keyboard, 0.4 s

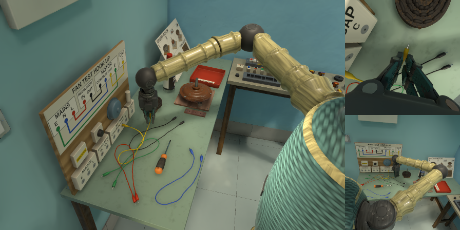R -86 780 900, 3 99 11, 100 -3 5, 9. Camera 835, 2 65 76, 100 -2 0

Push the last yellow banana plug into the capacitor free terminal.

> a4 r11 w7 i4 q34 l7 x9
